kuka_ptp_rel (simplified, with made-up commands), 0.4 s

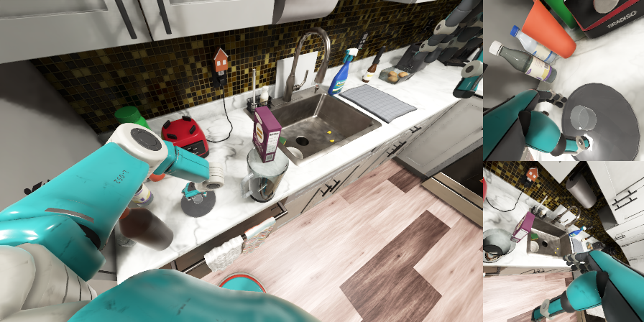R joints 117 40 -61 109 -91 113 -114, 299 -106 501, 0 0 -100, 100 0 0, 63, tips 10 -8 81, 14 69 82, 3 70 83, -8 70 80, -19 69 68. L joints 74 31 -133 75 69 -72 164, 300 248 52, 0 0 -100, 20 -98 0, 50, tips 10 -2 82, 15 -62 83, 4 -61 83, -7 -26 44, -14 -26 39. Torso joints 556. Camera 95 22 561, 60 18 -78, 29 -96 0

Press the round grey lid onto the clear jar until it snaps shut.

R: PTP_REL {A1 0.02, A2 -0.02, A3 -0.02, A4 -0.06, A5 -0.01, A6 0.00, A7 -0.04}
L: PTP_REL {A1 -6.58, A2 -1.40, A3 5.27, A4 -7.69, A5 -2.95, A6 0.55, A7 -3.17}
L: GRIP(37.1)
L: SET_thumb({thumb_x 0.1, thumb_y -6.7, thumb_z 0.1})
L: SET_index({index_x -0.1, index_y 5.2, index_z 0.0})
L: SET_middle({middle_x 0.0, middle_y 6.4, middle_z 0.0})
